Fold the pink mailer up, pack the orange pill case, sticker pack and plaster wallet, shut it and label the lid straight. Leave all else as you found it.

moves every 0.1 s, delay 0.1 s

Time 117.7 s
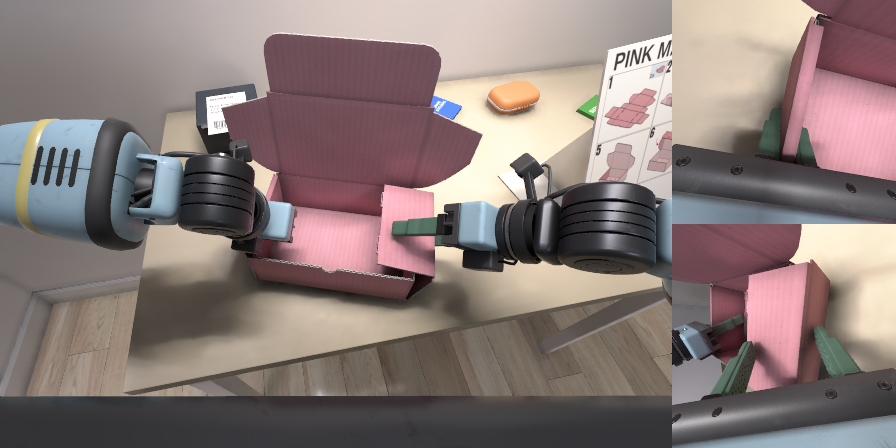C556 R529599309437566541577562517068e634553257 L475615319506591540599500485009e397546286 E500556

hold
hold
R497503505499503493478
R495505507498505487500
R494507507497507485500
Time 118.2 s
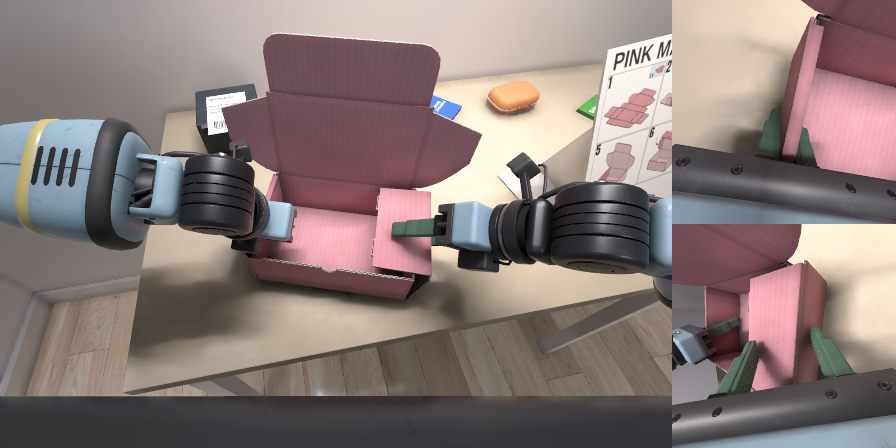C556 R529599310443570543581557514053e633553259 L475615320506591540599500485009e397546286 E500556

R495508505497508484500
R497511505497508483500
R499512505497507483500e472496529
R500512504497507483500e469495528
R500512504498508483500e468497526
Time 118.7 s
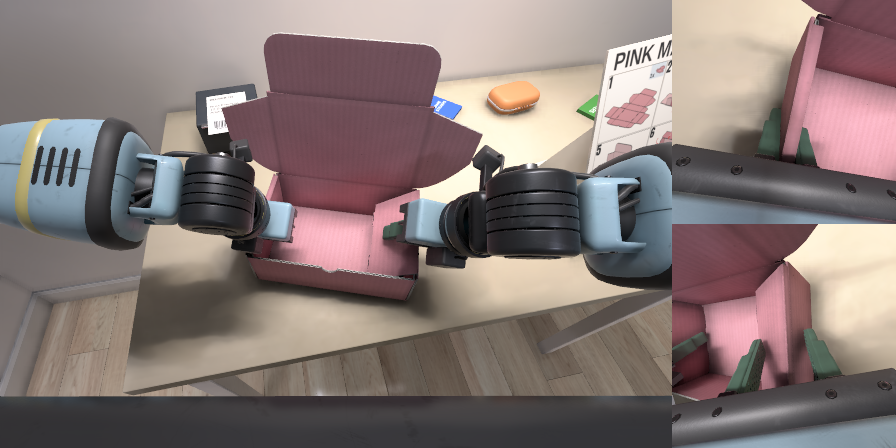C556 R527603311473585545595531499046e620553274 L475615319506591540599500485009e397546286 E500556

R501514504497508483500
R503515504497507484500
R507515502498506487500
R510513501498504490500
R508509501499502494500
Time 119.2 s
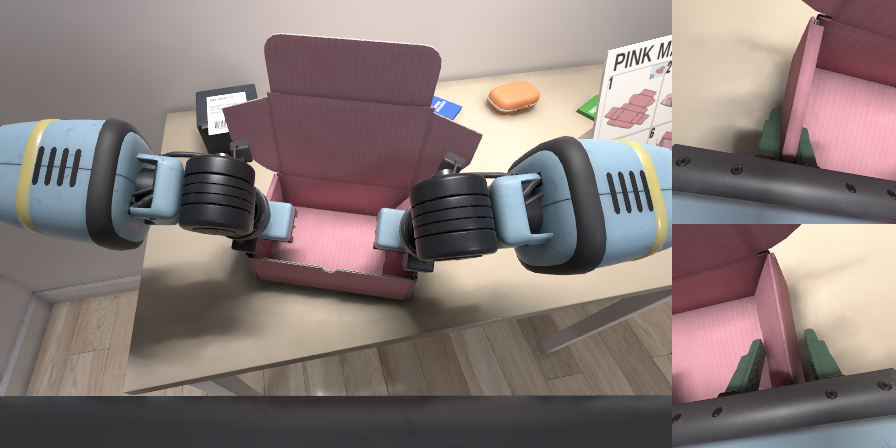C556 R529610312503590543599504485046e605553285 L475615319506591540599500485009e398546286 E500556

hold
hold
R501503502499500500500
R501503502499500500463
R501504502
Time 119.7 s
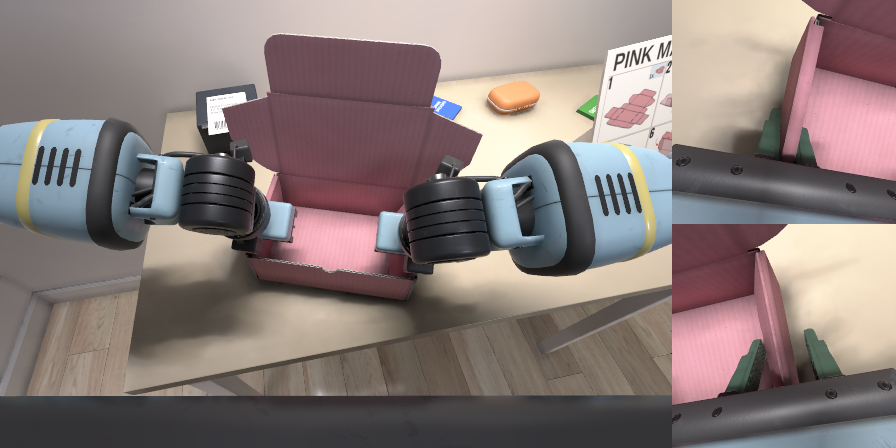C556 R530611311506590543599501484046e603554286 L475615320506591540599500485009e398546286 E500556

R502504502
R504503502
hold
R502503502
R502504502
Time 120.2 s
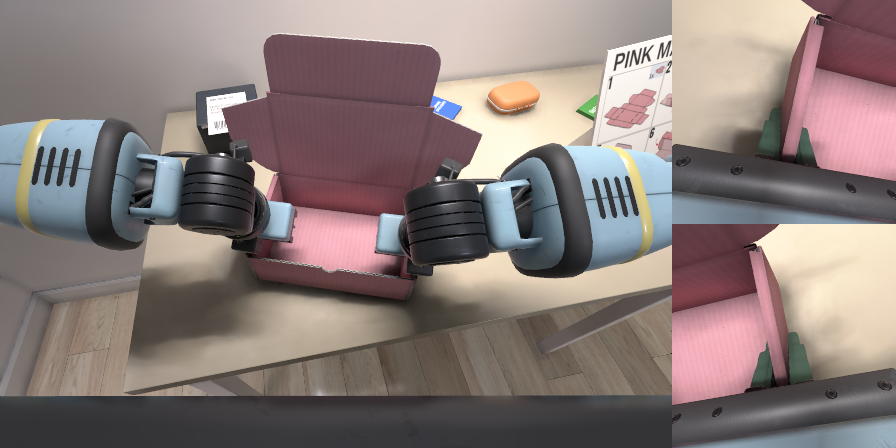C556 R530612311506590542599501484011e604554286 L475615320507591540599500485009e398546286 E500556

R501507502499500500497
R501510502
R501513502
R501516502
R501518502
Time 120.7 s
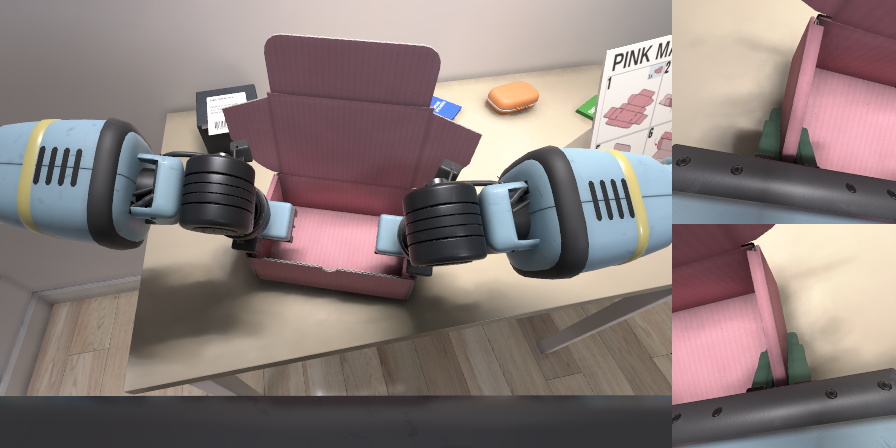C556 R531613312507590543599500484009e603555286 L475615320506591540599500485009e398547286 E500556

R500518502
R500518502
hold
hold
hold
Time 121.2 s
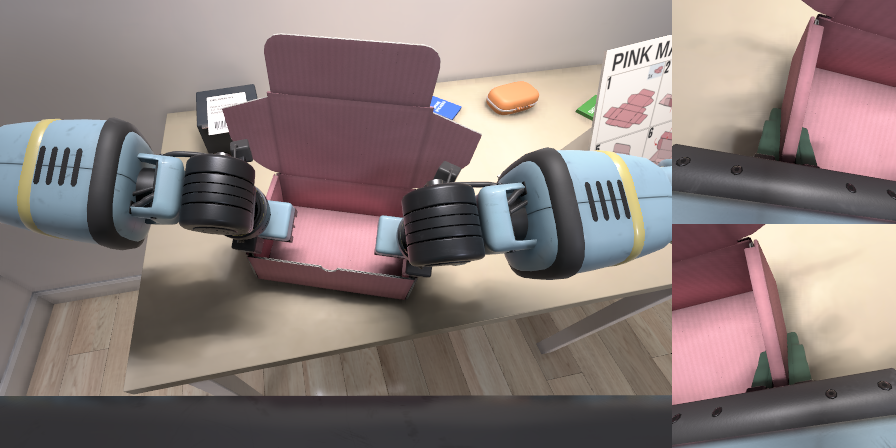C556 R531614312507591542599500484009e603556286 L475615320506591540599500485009e398547286 E500556

R500510502e500501500 L498515502
R499506502e499499501 L498511502
R494502499501500500500 L495509500502501500500
R488500496501501500500 L490507498502502500500
R482499493501502501500 L484507496502503500500
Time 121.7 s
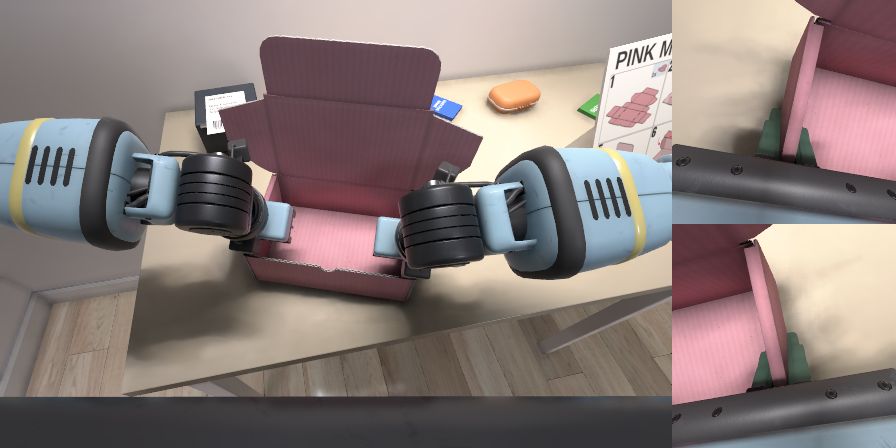C556 R529613310508591541599499483009e602554285 L474614318506591540599500484009e397546285 E500556

R479499490501502501500 L481507495502503499500
R479499489501502501500 L481507494502503499500
R479500489501502501500 L482507494502503500500
R479500489501502501500e477503507 L482507495502503500500
R480500490500502501500 L482507495502503499500
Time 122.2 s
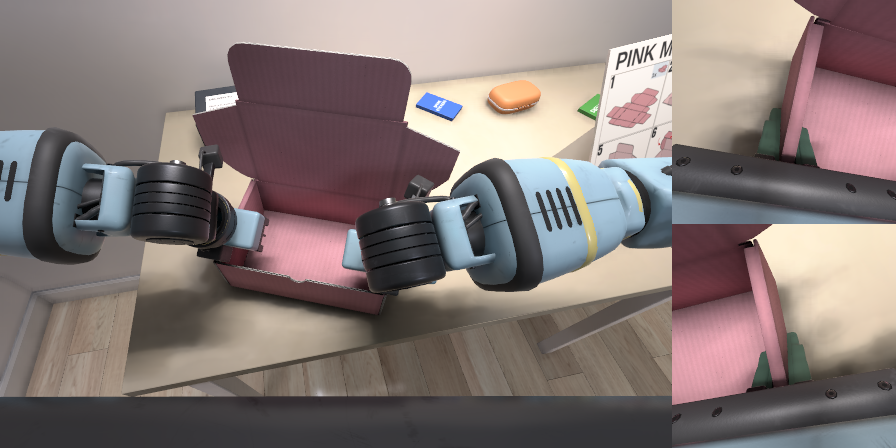C556 R520613304510591541598500478009e592557289 L465615316508591540598500479009e388545279 E500556

R482500491500502500500 L484507495501503499500
R486500493 L488507496501502500500
R492500497501500501500 L493507498502501500500
R496500499
hold
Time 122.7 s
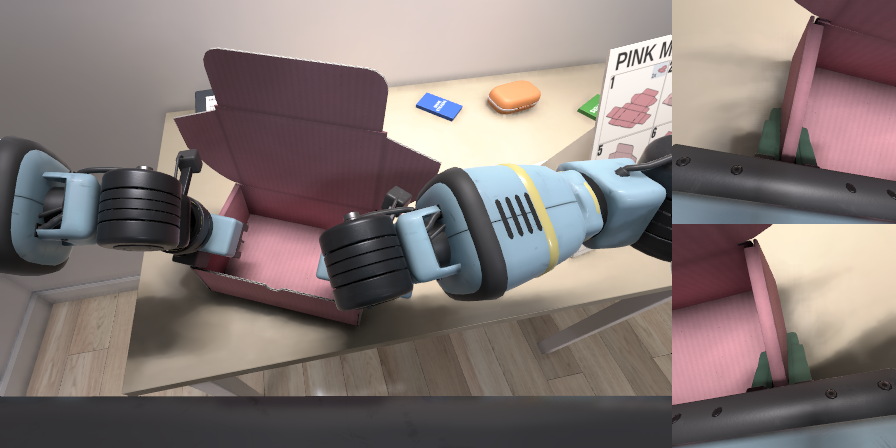C556 R514613301511591541597500475009e583559292 L459615314510591540597500476009e381545274 E500556

hold
R498498501501500500536 L500503501501500499540e500499500
R499497502 L500500501501500499540
R499496501501499501500 L500498500502500500540
R499497499 L500499498502501500535
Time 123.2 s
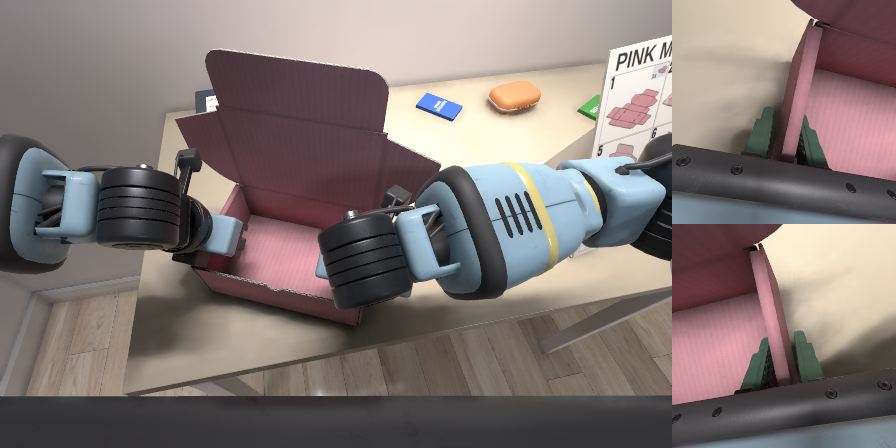C556 R514613301511590541597500475032e583559292 L459614314510591540597500476032e382544274 E500556

R499498499500500500500 L501499498501501499500
R500500499
hold
hold
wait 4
R500500498 L500500499
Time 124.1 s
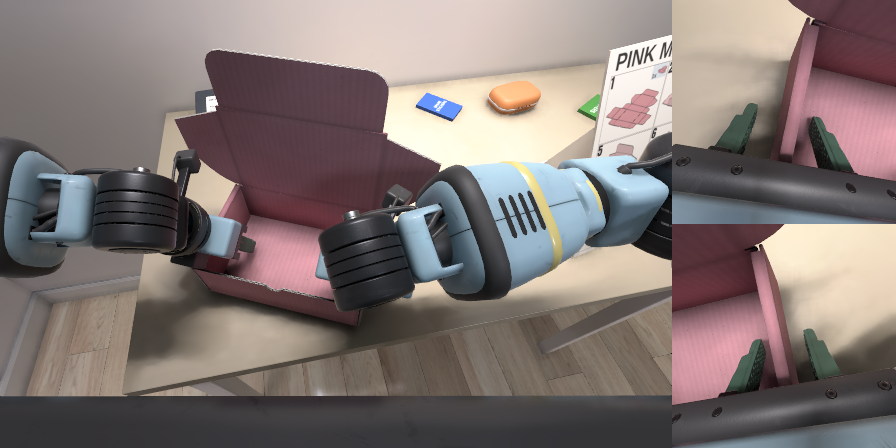C556 R514612300510590541597500475045e584558292 L459614313511591541597500475060e381544273 E500556

hold
R500500499 L499500499
hold
hold
hold
R500497500e501505498 L501497500e499505498
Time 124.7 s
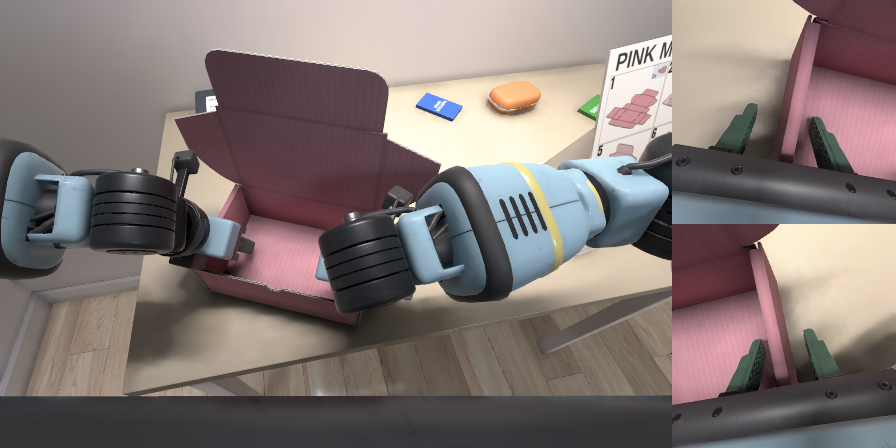C556 R514612300510590541597500475045e584558292 L459614313511591541597500475060e381544273 E500556

R500490501e502511493 L501490501501500500500e498511494
R500483501501500500500e502511488 L500483501e497509490
R500476501e501506486 L500476501e498503489
R500471501501500500500e499502486 L500471501501500500500e499499489
R500475501501500500500e499497487 L500475500e501496490
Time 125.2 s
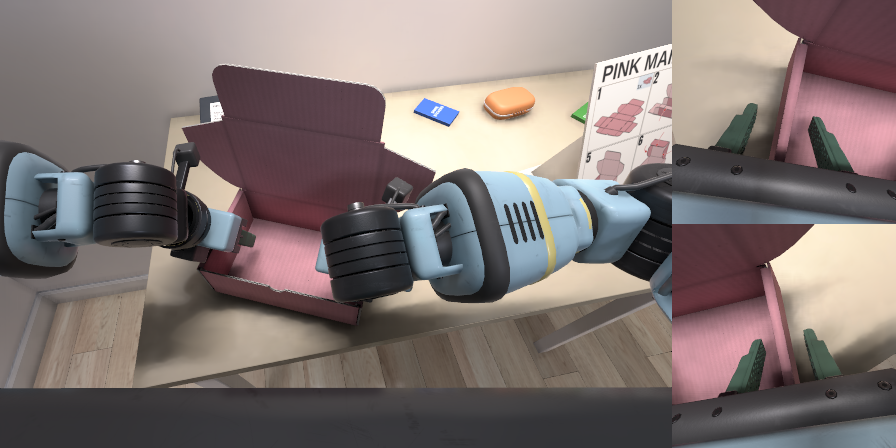C556 R514610303510590542597500475045e584568290 L459612316511590542597500475060e380553272 E500556

R499479500e499491488 L500479500e502492491
R499479500501500500500e499489487 L500479501e503489491
R500478500e499489485 L500478501e503488490
R500479500e499488484 L500479500e504488490
R499481500e499489483 L500481499e504489489
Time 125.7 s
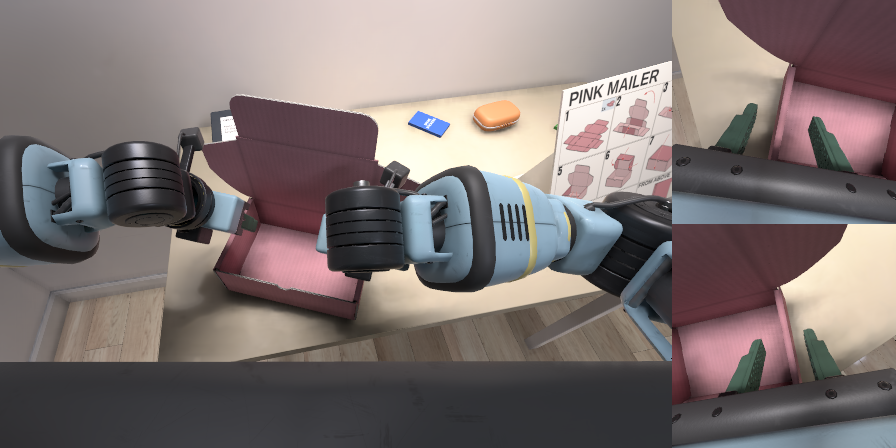C556 R514611310511590543597501475045e583578289 L459612323511590543597500475060e381562273 E500556

R499482499e498492480 L501482499e505491487
R500486499e497494477 L500487499e507494485
R500494498499500500500e497499476 L500495498499500500500e507499485
R500503498498500500500e497509481 L500504497498500500500e506507489
Re498510491 Le503509496
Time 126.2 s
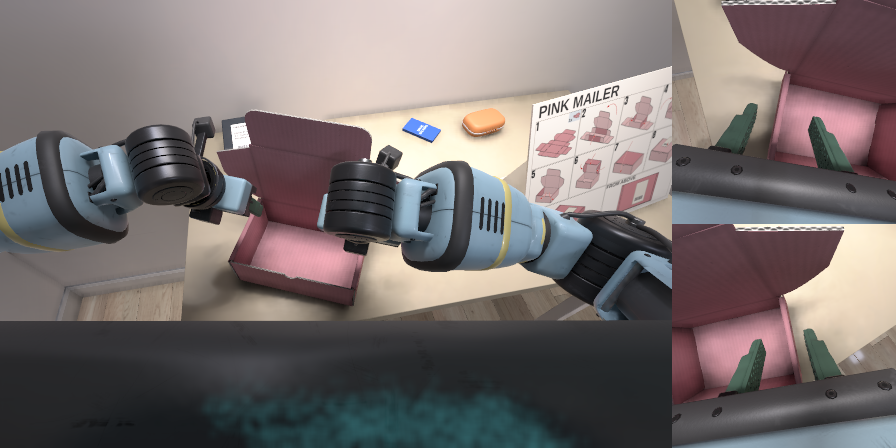C556 R514616321511590543597500475045e582587290 L459617334511590542597500475060e384571277 E500556

hold
hold
hold
R513491497498498502500e519488503 L497487494498499499539
R528483495495496504500e540474505 L493474486495497499500
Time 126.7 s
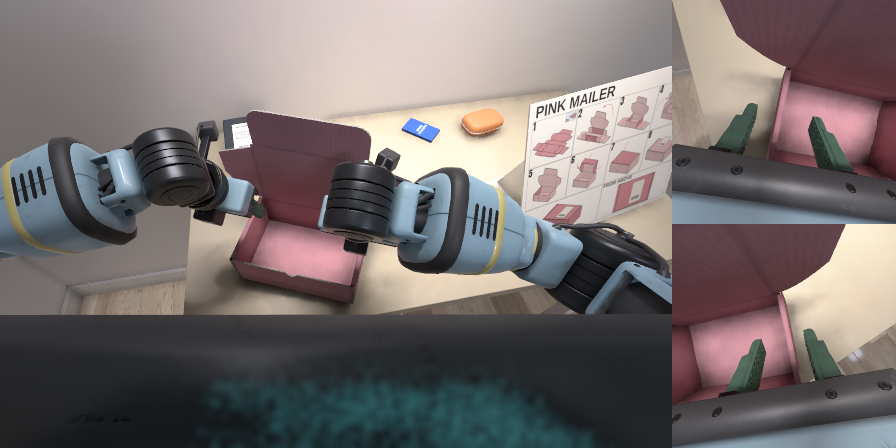C556 R514618321511590541597500475045e581590288 L459619334510591541597500475060e385574277 E500556

R542476493492494506500e558460501 L491461480493496498500
R550472490490493508500e565461490 L489456475491496498500
R553468489489493508500e564469477 L487452474490496498500
R553470488489493508500e557475469 L487453474490496498500
R553468489489492508500 L487452474490496498500
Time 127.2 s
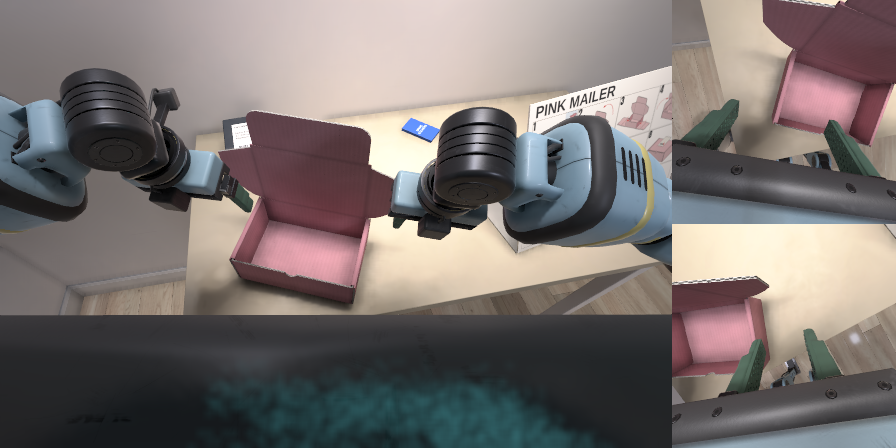C556 R536605317496596528599509486045e610573284 L454599323512595529598493482099e379565276 E500556

R553469490489492507500 L488453473490495498500
R553468490490492507500 L488452474490495498500e492474498
R551470490490493507500 L487452474490496498500e490465495
R544474491491494506500 L487452474490496498500e488459491
R533480493493495505500 L488453474490495497500e491464491
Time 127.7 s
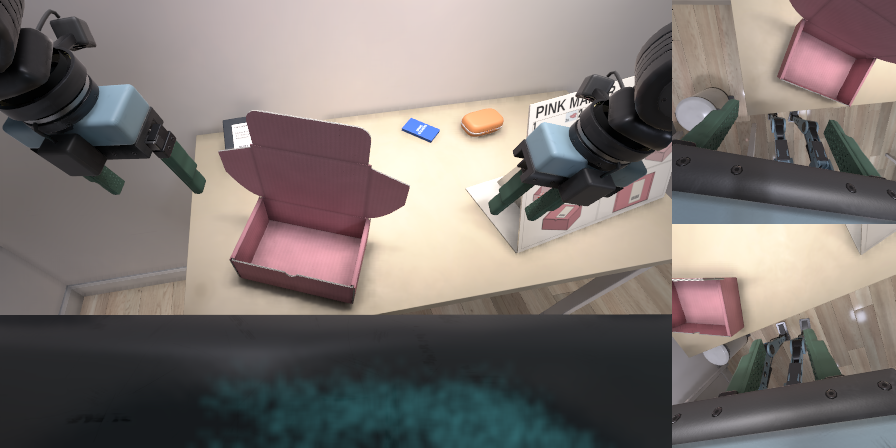C556 R565587311478597507598522497045e635559263 L447573309514598513599487492099e374550274 E500556

R518489497 L489460478491496498500e493471491
L492469484493497499500e496477493
R500499500500500500500 L496482492496498499500
hold
L500500500
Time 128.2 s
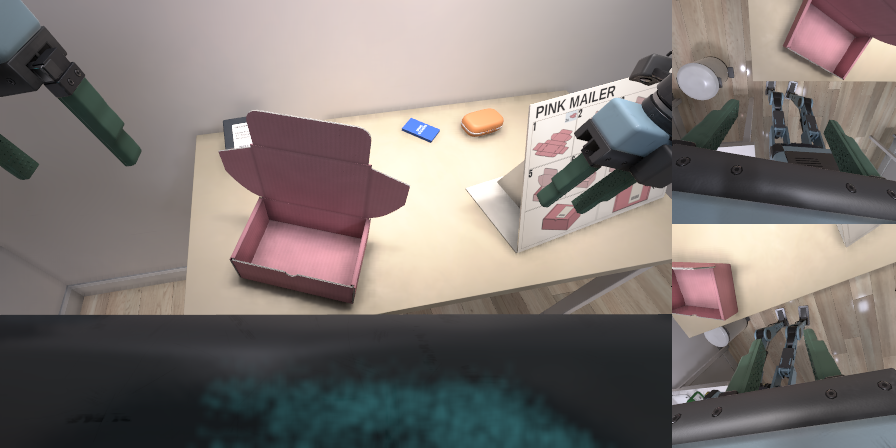C556 R574582309473596500596527501045e639555257 L442554298517599501599483500099e371536270 E500556

hold
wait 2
B501499500
B502497498
B504494495
B507490493
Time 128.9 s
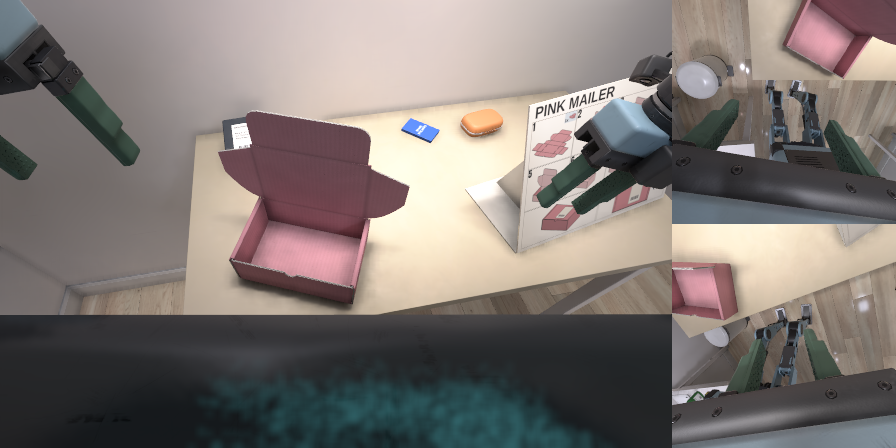C556 R574582308474596500596526500045e640555257 L442554298517598500598483501099e371536270 E500556

B509486492
L501500501 B511483490
B513480487
B515477485
B517475483
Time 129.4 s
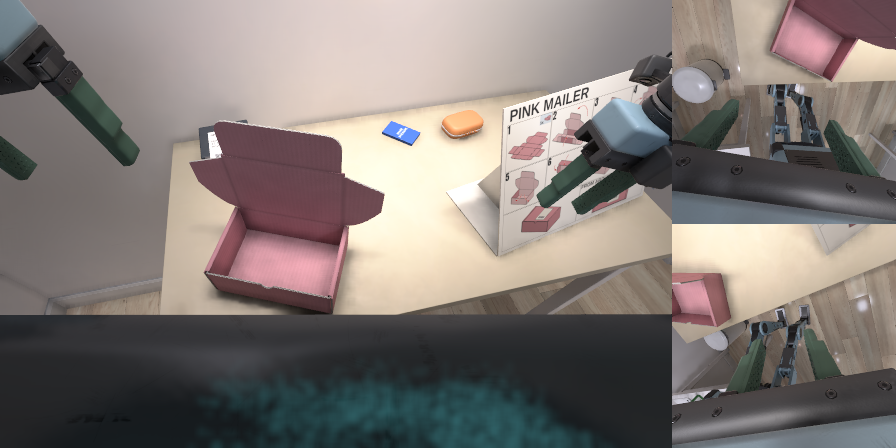C556 R574582308474596500596526500045e639555257 L442554298517598500598483501099e371536270 E500556

B519472482
B520470481
B521468479
B522466478
B523464477
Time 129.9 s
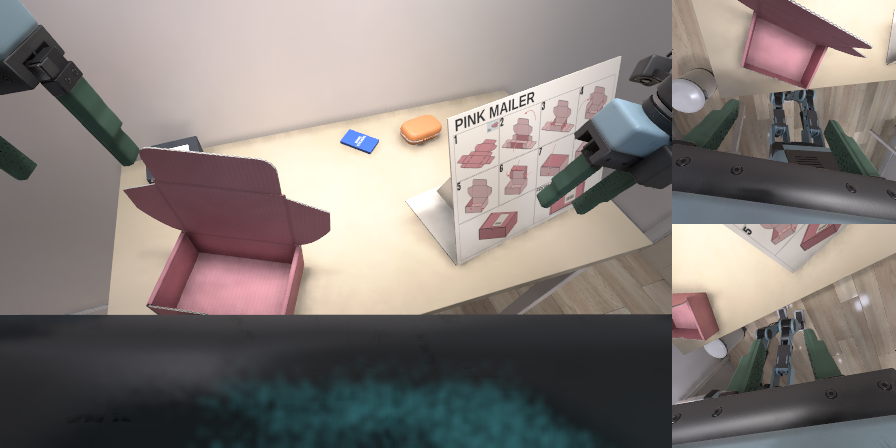C556 R574582308474596500596526500045e639555256 L442554298517598500598483501099e371536270 E500556

B524463476
B524462475
B525461475
B525461475
B525461475
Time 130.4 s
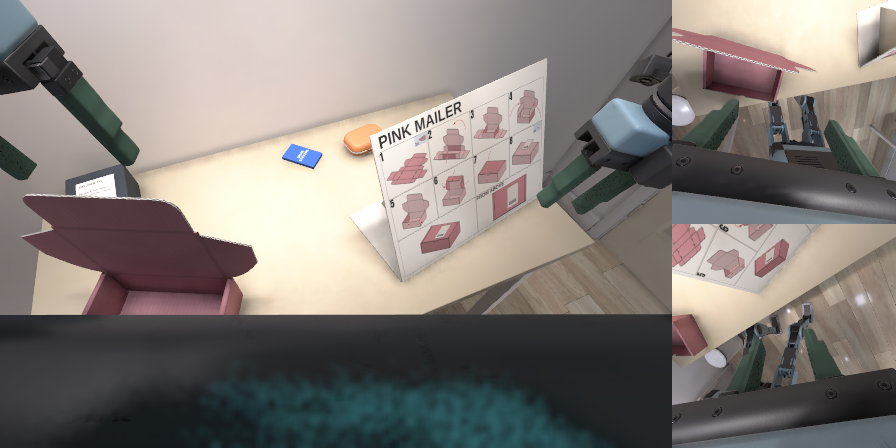C556 R574582308474596500596526500045e639555256 L442554298517598500598483501099e371536270 E500556

B525461475
B525462476
B524463476
B523465477
B522466478
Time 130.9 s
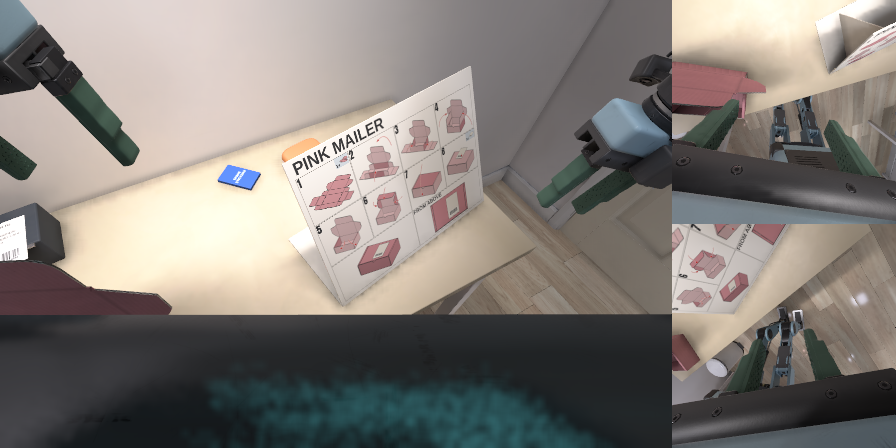C556 R574582308473596500596527500045e639555256 L442554298517598500598483501099e370536270 E500556

B521468479
B520470480
B518472482
B516474484
B515477486
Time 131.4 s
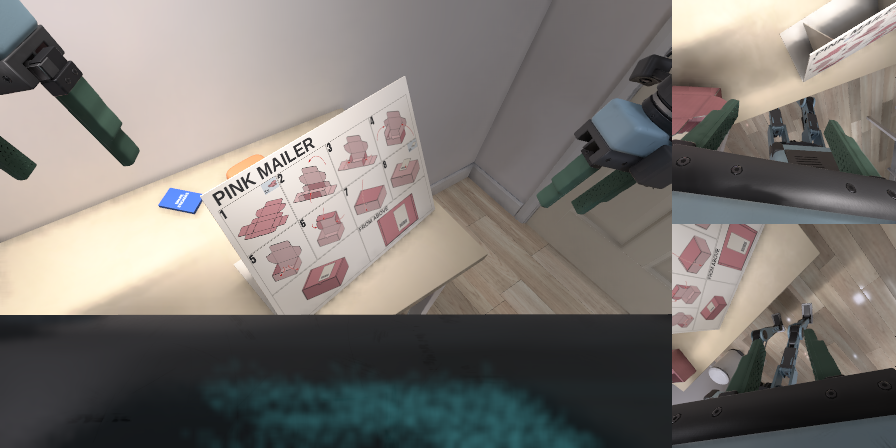C556 R574582308473596500596527501045e639555256 L442554298517598500598483501099e370536269 E500556

B513481487
B511484489
B509487491
B507490494
B504493496
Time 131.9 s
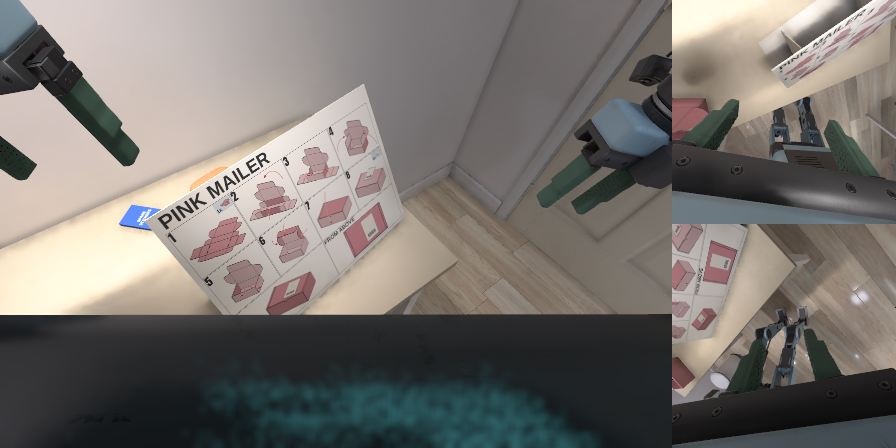C556 R574582308473596500596527501045e639555256 L442554298517598500598483501099e370536270 E500556

hold
hold
hold
hold
hold
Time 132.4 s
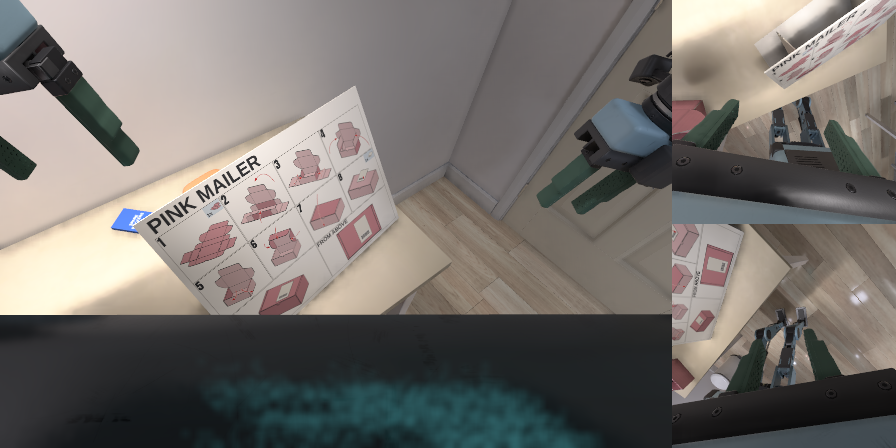C556 R574582308474596500596526501045e639555257 L442554298517598500598483501099e371536270 E500556

hold
hold
hold
L496510512501504501500
L492521525502509501500
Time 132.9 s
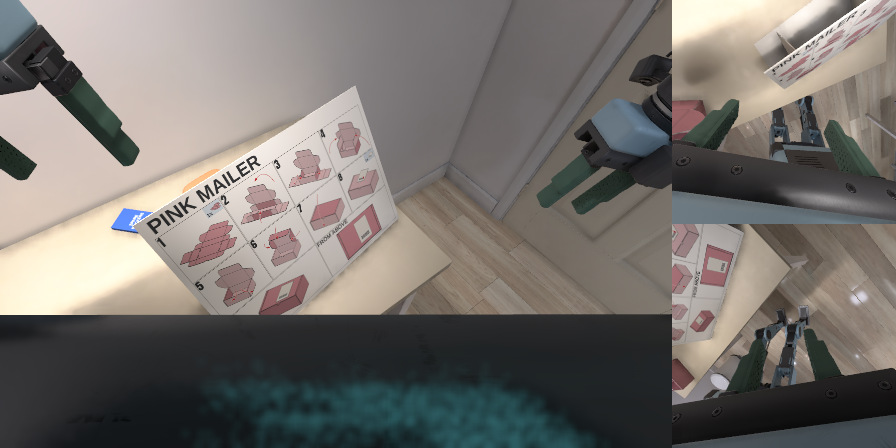C556 R574582308474596500596526501045e639555257 L442554298517598500598483501099e370536270 E500556

L487530536503513502500
L484534543505517503500
L483538545506519503500
L483539545506518503500
L484541543505516503500
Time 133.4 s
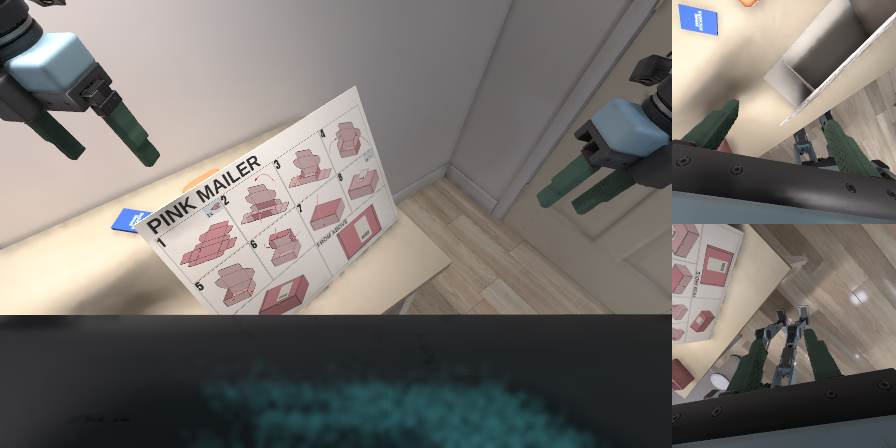C556 R574582308474596500596526501045e639555256 L435571318514599503596488474099e372544271 E500556

L486544542505514503500e507513507
L488545541504512502500
L489546539504511502500
L490548538504509502500
L491548538503508501500
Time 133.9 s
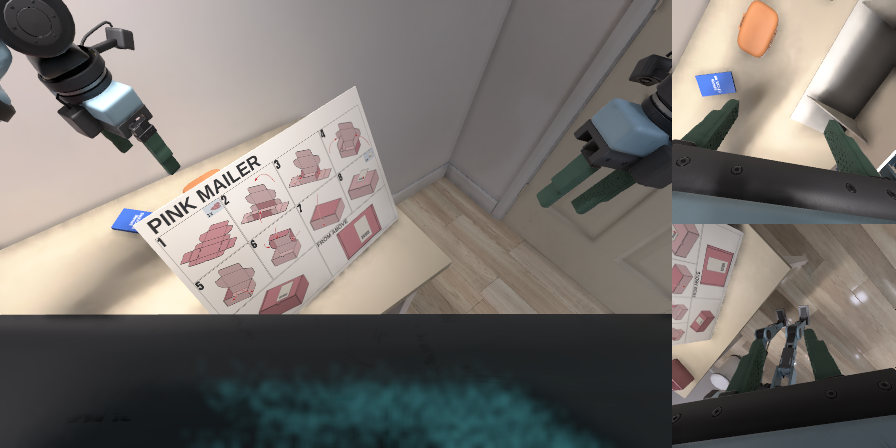C556 R574582309474596500596526500045e639555257 L427595341510599507586495449099e376553276 E500556

L491548538503508501500
L491548536503507501500
L493541530503505501500
L495531523502504501500e517508512
L498517513
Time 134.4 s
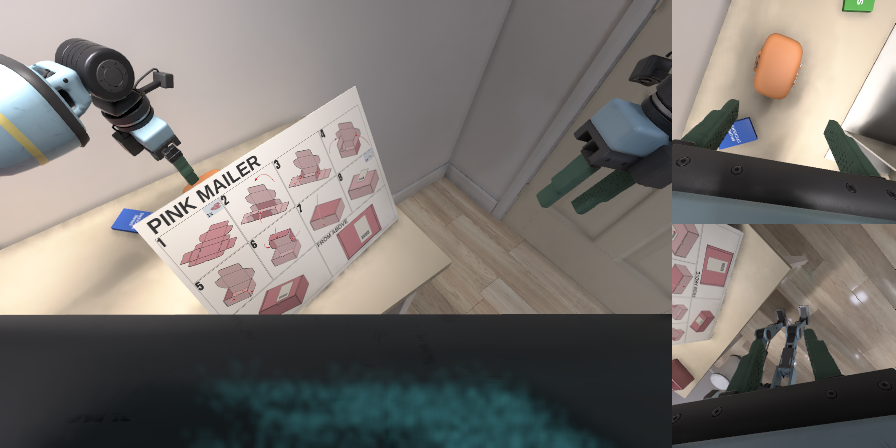C556 R574582309474596500596526500045e639555256 L422620360509599510578499438099e387563283 E500556

L500504505
hold
hold
L504510507500502500500
L509521514500504500500
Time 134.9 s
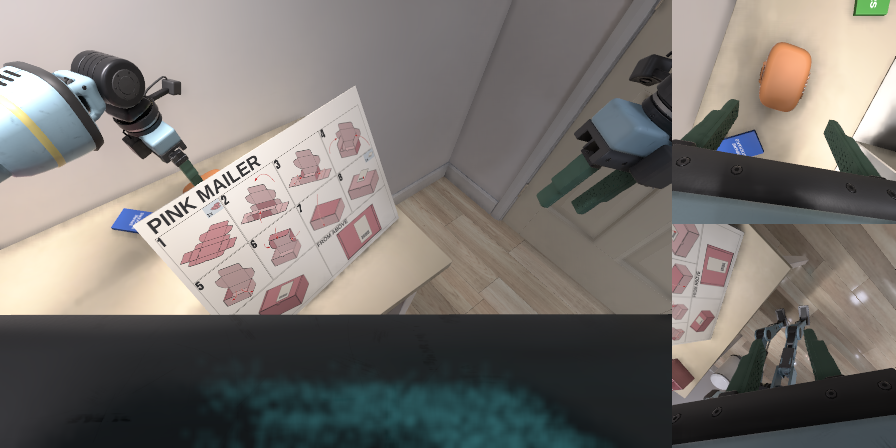C556 R574582308474596500596526501045e639555257 L421625363509599510577500436099e389564286 E500556

L511530515500505500500
L510532514501505500500
L506532509
L502529503500501500500
L500524501
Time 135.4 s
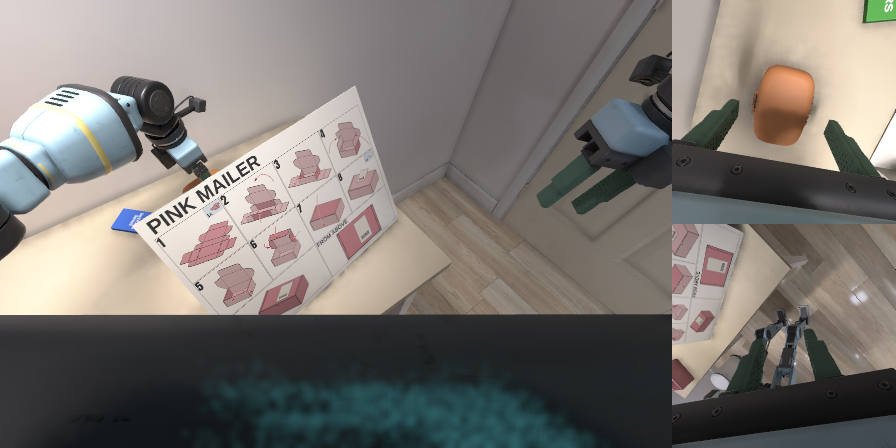C556 R574582308474596500596526500045e639555256 L426640370509599510572500431099e402570291 E500556

L500519500
L500510500
hold
hold
hold
hold
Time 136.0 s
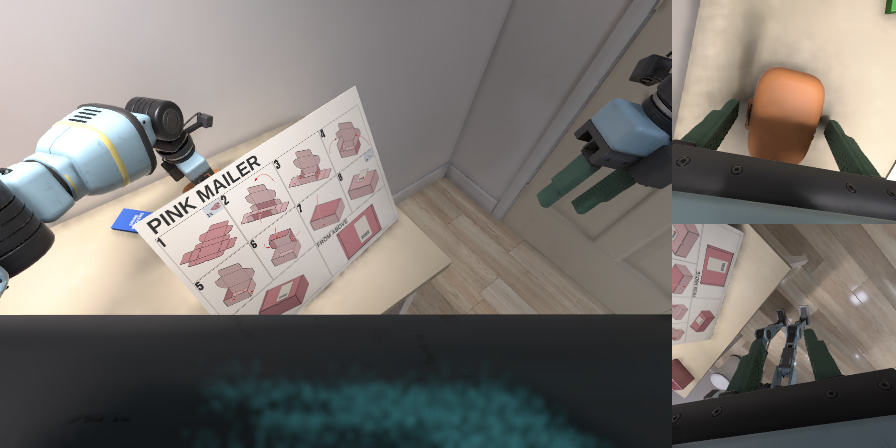C556 R574582308474596500596526501045e639555257 L426648370510599510572500430099e406574292 E500556

L500501500500500500497
hold
L500501500
L500501500500500500497
L500502500
L500502500500500500497
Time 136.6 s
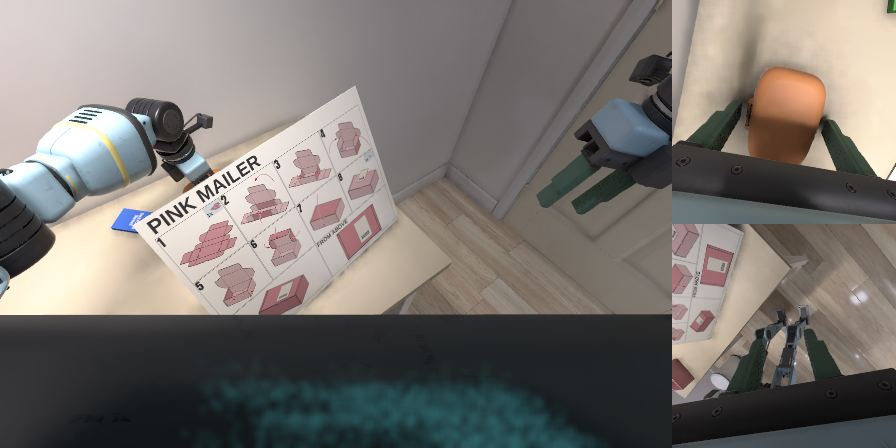C556 R574582308474596500596526501045e639555256 L426649370510599510572500430093e406574292 E500556

hold
L500501500500500500497
hold
L500500500500500500497
hold
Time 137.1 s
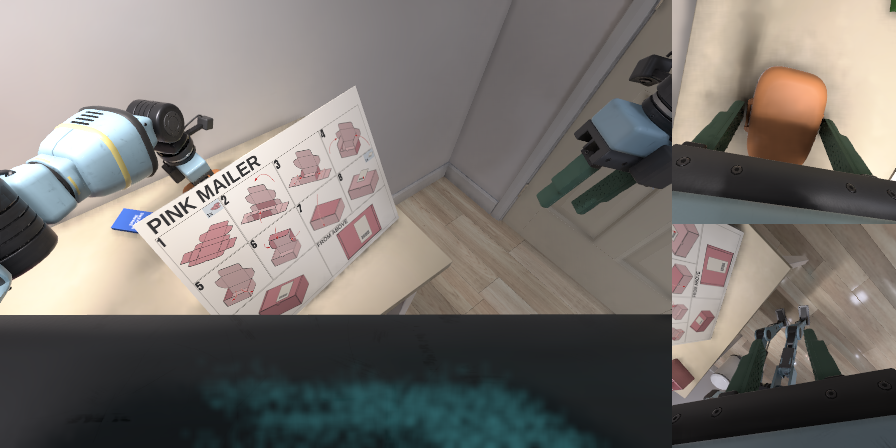C556 R574582308474596500596526501045e639555256 L426649370510599510572500430087e406574292 E500556

L500500500500500500497
hold
L500500500500500500497
hold
L500500500500500500497
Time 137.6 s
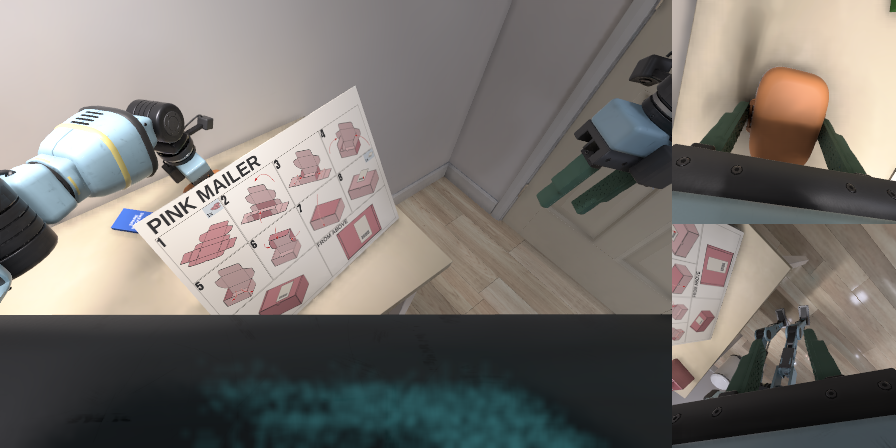C556 R574582308474596500596526501045e639555256 L426649370510599510572500430078e406574292 E500556

hold
L500500500500500500497
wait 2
L500484500
L500468500
L499453498e478478497
L500447492e474475495
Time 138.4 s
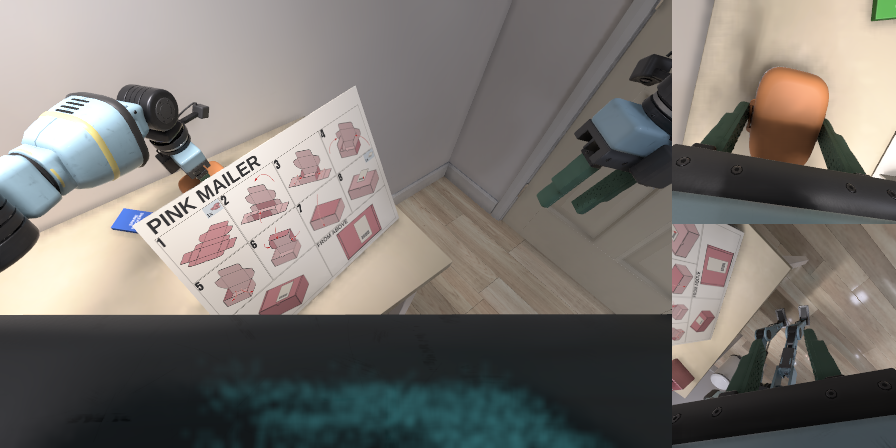C556 R574582308473596500596527501045e639555256 L426640370510599510572500430077e403572291 E500556

L499446483500497500500
L498450474500494500500
L497453466500492500500
L498454462499491500500
L498455460499491499500
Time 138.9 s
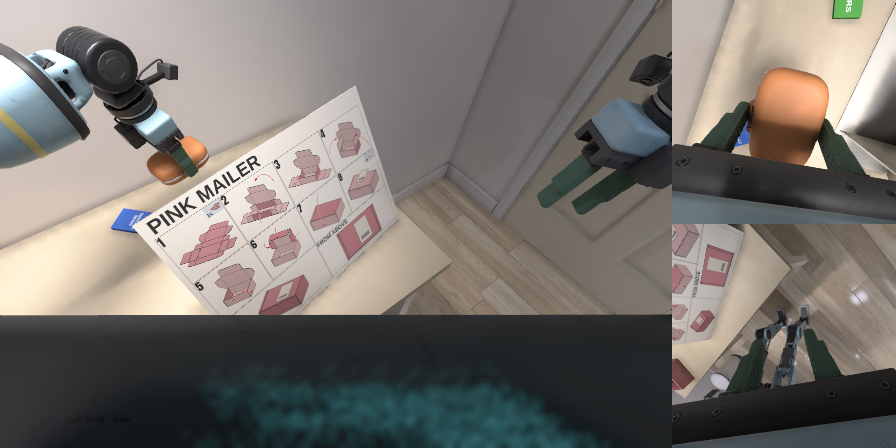C556 R574582308473596500596527501045e639555256 L425612357508599512578501437077e386560284 E500556

L498455460499492499500e474481478
L497455460499492500500e477480479
L497455460499491500500e481481480
L498455460500491500500
L498454460500491500500
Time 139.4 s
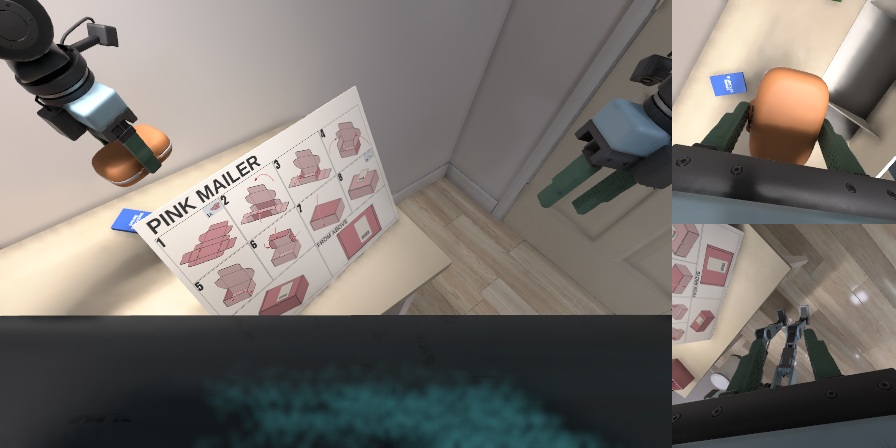C556 R574582308473596500596527501045e639555256 L424587335507599513587500451077e372551272 E500556

L498456460499492500500
L498456462499492500500
L498463467499493500500
L499471474499495499500
L500484486499497499500
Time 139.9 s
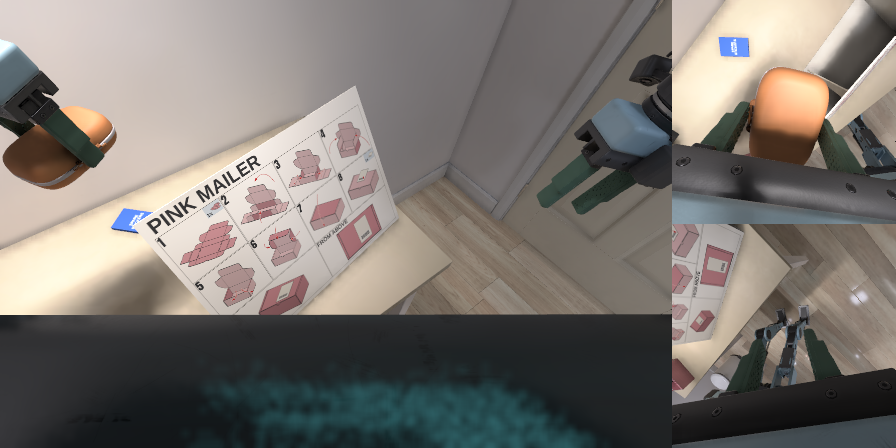C556 R574582308473596500596527501045e639555257 L423565315504599514593501464077e366542263 E500556

hold
hold
hold
B500500501
B498501507
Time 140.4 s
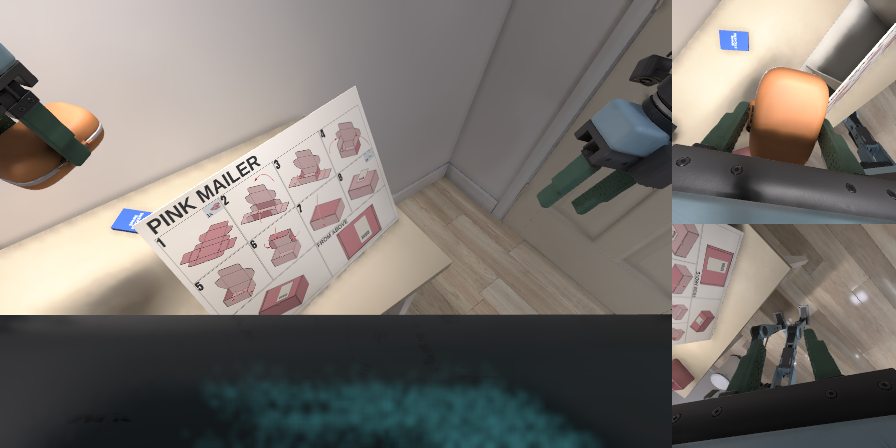C556 R574582308474596500596526500045e639555256 L423563313505599513594500466077e365541262 E500556

B495504520
B491507535
B487509548
B484510558
B482511565
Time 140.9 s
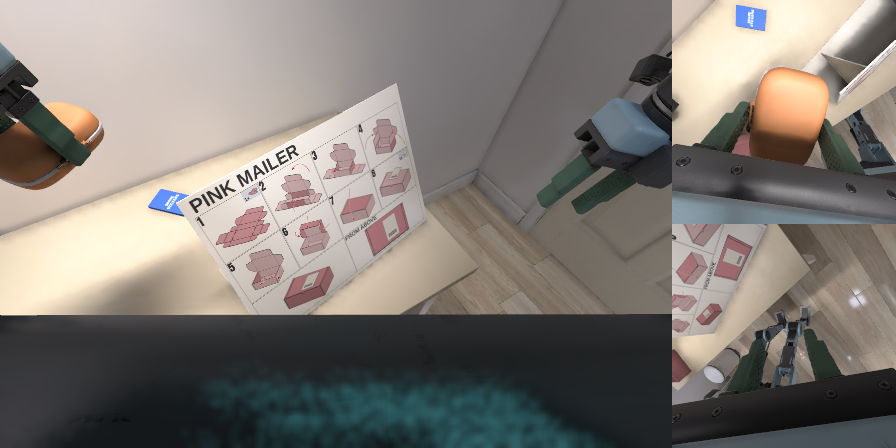C556 R574582308473596500596527501045e641555254 L423563312505599513594500466077e367541266 E500556

B481512570
B481512572
B481511571
B482511567
B484510559
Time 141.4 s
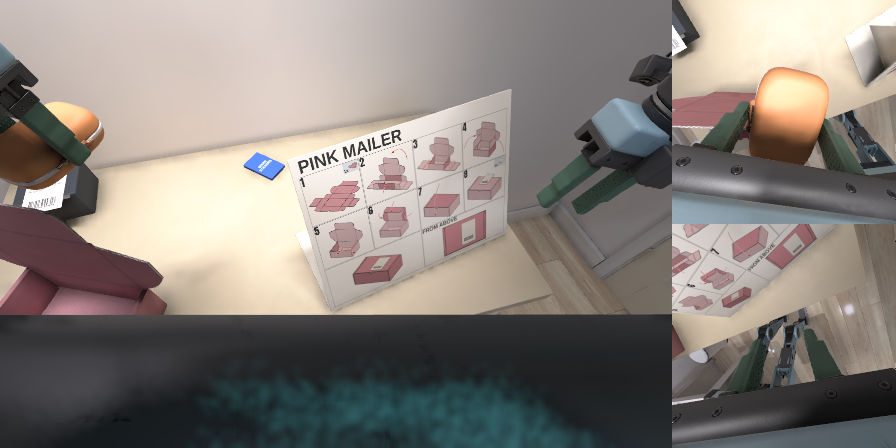C556 R574582308474596500596526500045e641555254 L423563313505599513594500466077e368541266 E500556

B487509550
B490507538
B493504525
hold
hold
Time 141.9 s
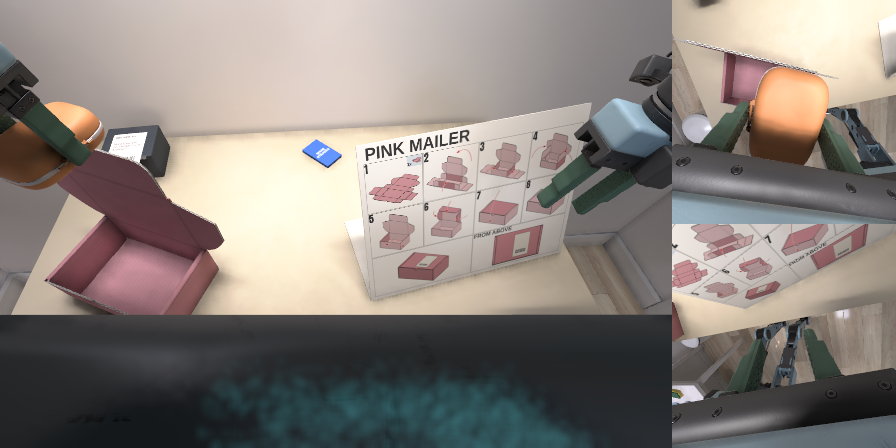C556 R574582308474596500596526500045e640555256 L423563313505599513594499466077e366541263 E500556

hold
hold
hold
L499499499
hold
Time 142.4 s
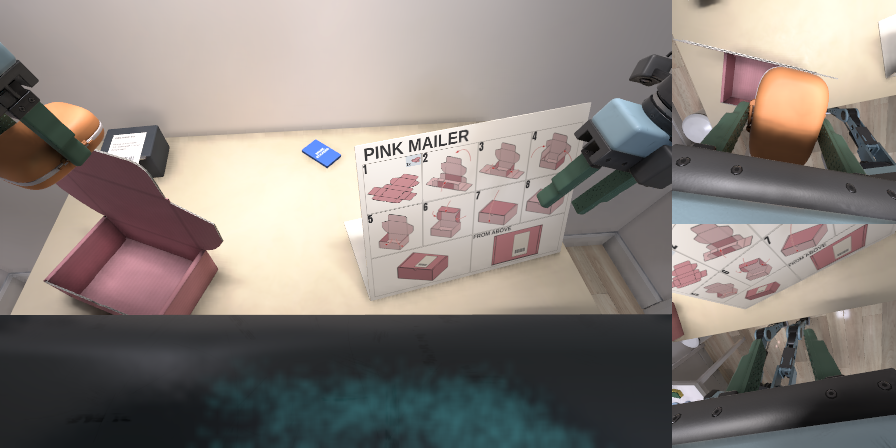C556 R574582308474596500596526501045e639555256 L423563313505599513594500466077e366541262 E500556

hold
hold
hold
L497513493
L495528486
L493542481
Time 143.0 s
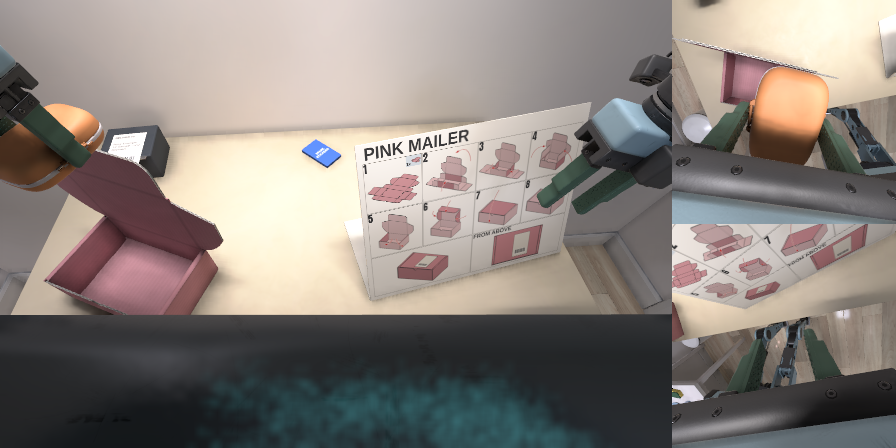C556 R574582308473596500596527500045e639555256 L422565311505599513594500466077e364541260 E500556

L492550481
L493556487
L494558494
L496558501
L497557505
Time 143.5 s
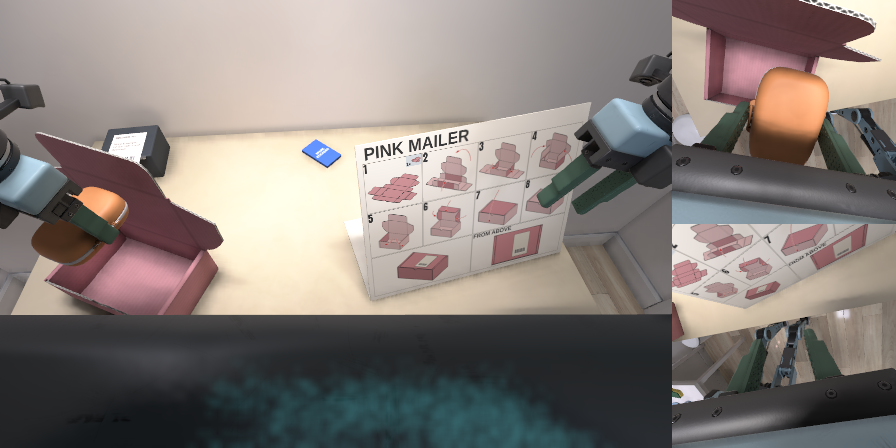C556 R574582308473596500596527500045e639555256 L419593304505599513594500466077e359547246 E500556

L498557507
L498555507e503513505
L499551505
L500547503
L500546500
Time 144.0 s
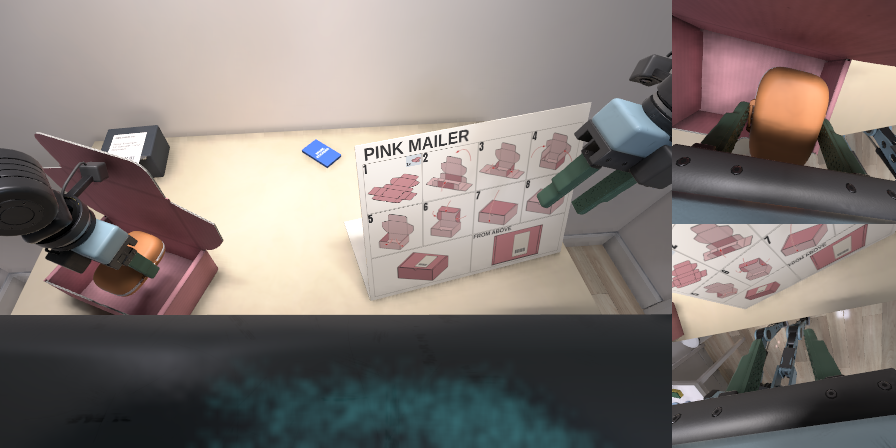C556 R574582308474596500596526500045e639555256 L417624307505599513594500466077e360555247 E500556

L500544500
L500535500
L500524499
L500516500
L500513500
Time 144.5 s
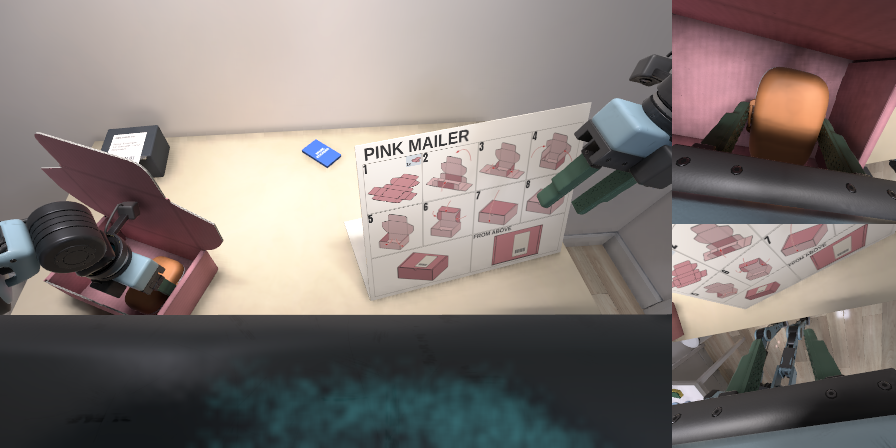C556 R574582308474596500596526501045e639555256 L417645307505599513594500466077e363564250 E500556

hold
L500502500
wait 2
L500501500
L500502500
hold
